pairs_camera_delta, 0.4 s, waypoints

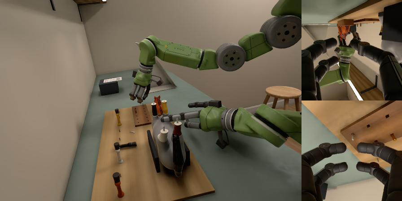R -57 -4 841, -22 84 49, -35 40 -85, 15, tips 19 -15 130, 18 16 130, -18 15 130, -18 -15 130. L 117 44 589, -57 -4 82, -80 26 -54, 21, tips 18 4 145, 18 -33 147, -18 -33 146, -18 109 122. Base. Camera 359, -12 -92 -38

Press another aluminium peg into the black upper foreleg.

R: position x=+1 y=+18 z=+7 rotation rx=+0.1 ry=+0.0 rz=+0.1 grip=+1 thumb thumb_x=+0 thumb_y=+0 thumb_z=+0 index index_x=+0 index_y=+0 index_z=+0 middle middle_x=+0 middle_y=+0 middle_z=-1 ring ring_x=+0 ring_y=+0 ring_z=+0 | L: position x=+5 y=+13 z=+5 rotation rx=+2.6 ry=+1.3 rz=-3.8 grip=+1 thumb thumb_x=+0 thumb_y=+0 thumb_z=+0 index index_x=+0 index_y=+0 index_z=+0 middle middle_x=+0 middle_y=+0 middle_z=+0 ring ring_x=+0 ring_y=-2 ring_z=+2 | base forward=+0 left=+0 turn_left=+0.0
